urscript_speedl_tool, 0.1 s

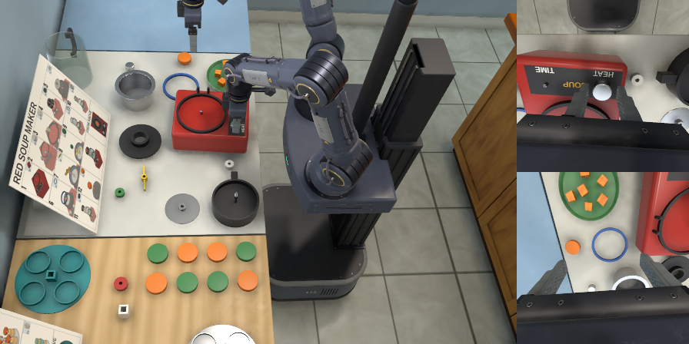R -100 1091 1203, 0 100 0, 6 0 -100, 110. L 41 1192 951, 0 100 0, -2 0 -100, 41. Base. Camera 2168, 7 83 55, 100 -9 0

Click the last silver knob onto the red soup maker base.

speedl(in_tool([-0.156, -0.044, 0.026, -0.06, -0.08, -0.08]), a=5) # right
rq_move(93) # right
speedl(in_tool([-0.059, 0.044, -0.148, 0.00, 0.00, 0.00]), a=5) # left
rq_move(160) # left
set_base([0.000, 0.000, 0.00])
